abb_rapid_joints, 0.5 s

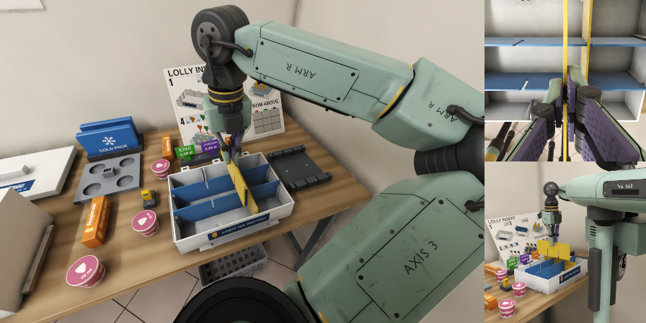R joints 66 116 -61 119 -53 100 44, 570 22 170, 1 0 -100, 33 -94 0, 2. Torso joints 591. Base. Head -1 44. Camera 238 -2 474, 72 -1 -70, -2 -100 0
MoveAbsJ [65.8,115.8,-61.0,118.5,-53.5,100.2,43.7], vmax, fine, tool0;
g_MoveTo 1.9;
Set_torso [591.0];
Set_base [0.0,0.0,0.0];
Set_head [-0.9,44.0];

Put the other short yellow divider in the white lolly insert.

MoveAbsJ [56.9,113.3,-59.3,123.1,-53.4,99.9,56.9], vmax, fine, tool0;
g_MoveTo 0.0;
Set_torso [592.3];
Set_head [-1.0,43.9];
